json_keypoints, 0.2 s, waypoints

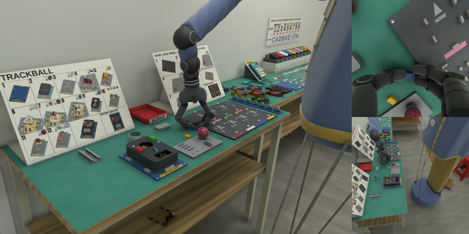R 556 -268 2, -11 -7 -99, -83 -54 13, 14, tips 0 -20 159, 15 13 159, -15 19 161. Camera 165 733 483, 40 -83 -38, -90 -44 3
{"arm": {"points": [569.2, -259.8, 120.9, 570.2, -259.1, -0.3, 542.2, -277.3, 4.1], "thumb": [0.0, -20.2, 158.7], "index": [15.2, 13.4, 159.0], "middle": [-15.2, 18.6, 161.1]}}

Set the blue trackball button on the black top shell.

{"arm": {"points": [576.9, -258.9, 120.4, 572.2, -263.5, 0.1, 557.3, -276.6, 2.9], "thumb": [0.0, -17.6, 157.5], "index": [15.2, 13.7, 159.1], "middle": [-15.2, 12.7, 158.4]}}
